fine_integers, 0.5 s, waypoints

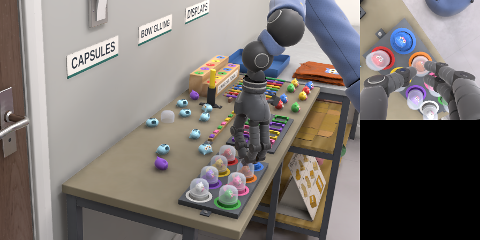R 479 -453 859, 1 -1 -100, 33 94 0, 13, tips 0 -18 177, 15 17 178, -15 18 178. Base. Camera 1520 265 1452, -68 -63 -37, -69 72 5
47876,-45311,85905,5300,30886,-60,1323,0,-1801,17651,1517,1734,17801,-1517,1810,17789,0,0,0

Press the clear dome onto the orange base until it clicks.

47880,-45308,85270,5303,30887,-61,1264,0,-1901,17651,1517,1634,17801,-1517,1710,17789,1,0,2
